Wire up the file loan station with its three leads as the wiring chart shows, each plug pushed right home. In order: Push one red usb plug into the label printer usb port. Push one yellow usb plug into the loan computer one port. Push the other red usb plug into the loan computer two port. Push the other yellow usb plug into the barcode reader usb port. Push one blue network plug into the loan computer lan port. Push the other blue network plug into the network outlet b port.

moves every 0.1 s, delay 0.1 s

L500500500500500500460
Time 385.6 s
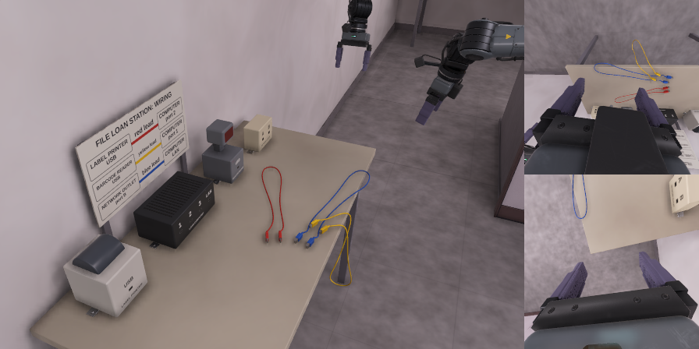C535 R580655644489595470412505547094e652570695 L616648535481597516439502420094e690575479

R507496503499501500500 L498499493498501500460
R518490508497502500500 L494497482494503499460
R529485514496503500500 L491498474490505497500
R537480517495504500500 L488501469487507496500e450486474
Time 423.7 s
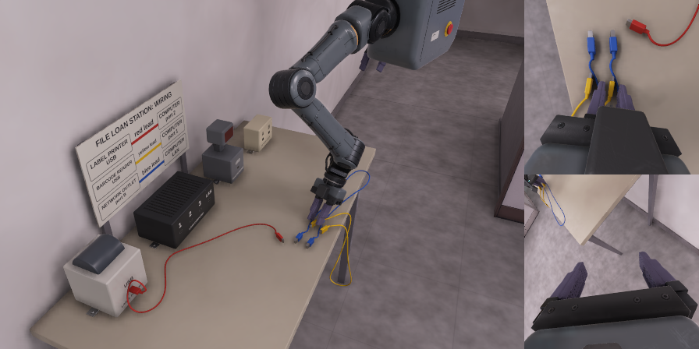C535 R613677697462579451451527583094e707589721 L536729509461585464432500573024e514613505

hold
hold
hold
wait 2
L492490498
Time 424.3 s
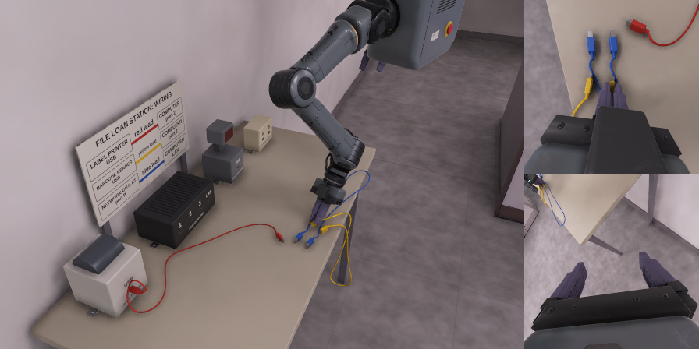C535 R613677697462579451451527583094e707589721 L536729509461585464432500573008e514613505

L483480495
L476475492496505500500
L474474491492509500500
L474476491489511500500
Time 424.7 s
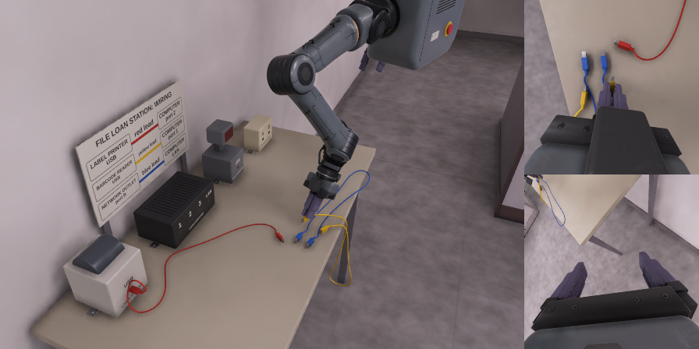C535 R613677696462578451451527583094e707589721 L528720507459583462436503577008e513603503

L472479490488513500500
L472482490488513500500
L473484490487512500500
L473486490487512500500
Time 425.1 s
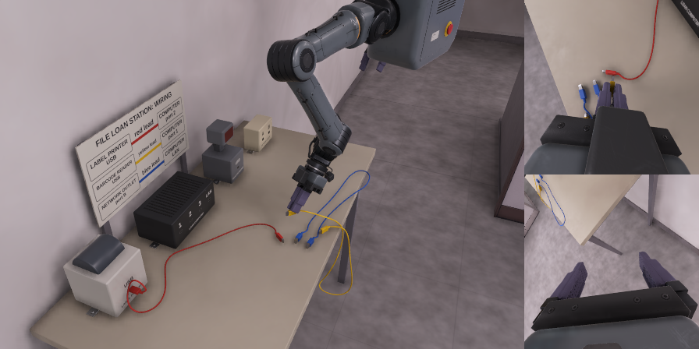C535 R613677697462578451451527583094e707589721 L516711503451576456452518586008e513593502

L472488490487512500500
L472491490487511500500
L472493491486511500500
L473494491486511499500
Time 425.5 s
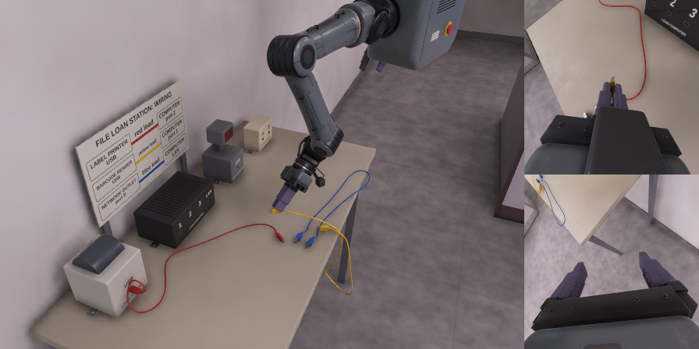C535 R613677697462579451451527583094e707589721 L504706498443566451467536587008e513590502

L473496491486510499500
L473497491485509499500
L474499493485509499500
L473500493485509499500
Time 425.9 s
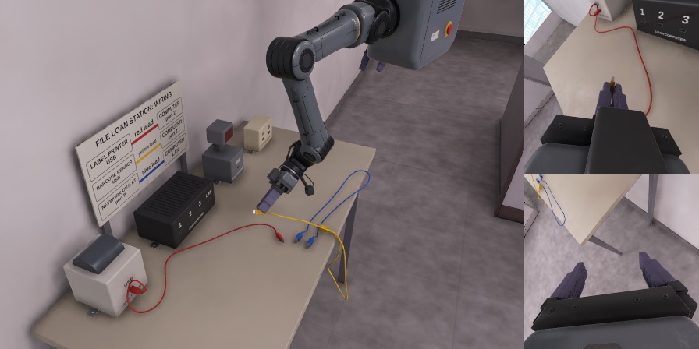C535 R613677697462579451451527583094e707589721 L492704495436556447481556581008e512592502

L473501493485509499500
L473502493485509499500
L474503494485509498500
L474504494485508498500
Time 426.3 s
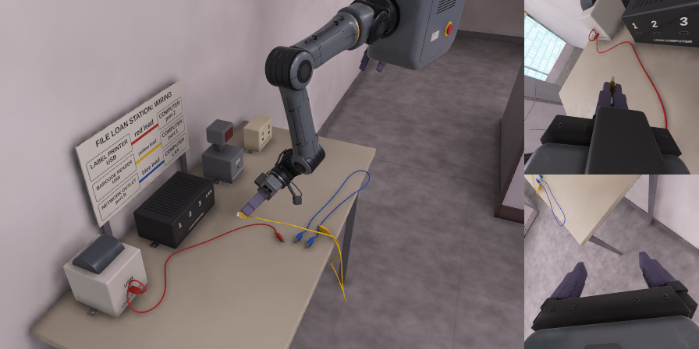C535 R613677697462579451451527583094e707589721 L480705492429544444493574567008e512599503

L474504494484507499500
L474505495484507499500
L475505496484507498500
L475505496484506498500
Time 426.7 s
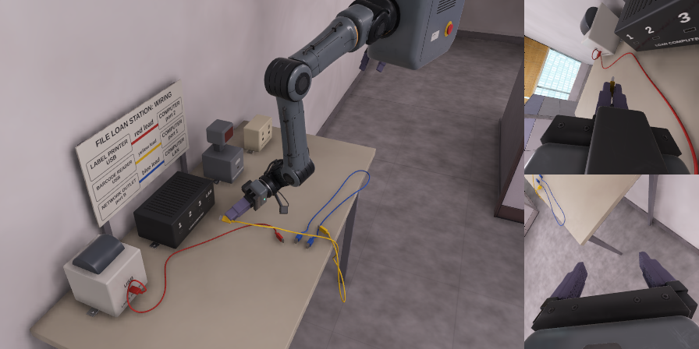C535 R613677697462579451451527583094e707589721 L468707489424532443501588547008e511607506

L474505496483505499500
L474504497483505499500e495517512
L475504497483505498500e496515511
L474503497484505499500
